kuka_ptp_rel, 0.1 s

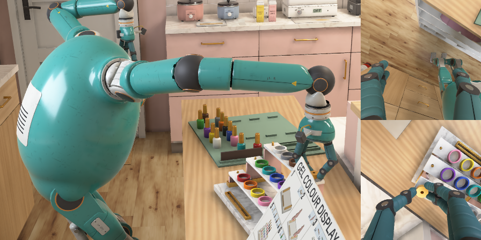R joints 75 110 -70 56 115 -85 -147, 362 -729 151, 0 0 -100, -41 91 0, 15, tips 0 -16 146, 12 15 146, -12 17 146. L joints 121 125 -74 143 -60 96 -44, 265 349 218, 0 0 -100, 0 -100 0, 126, tips 0 75 145, 12 -74 147, -12 -74 147. Torso joints 414. Base. Camera -430 -1718 750, 38 86 -34, 91 -42 -4

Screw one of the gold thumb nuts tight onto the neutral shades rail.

R: PTP_REL {A1 -0.60, A2 0.27, A3 0.33, A4 0.37, A5 0.25, A6 0.22, A7 12.04}
R: GRIP(0.3)
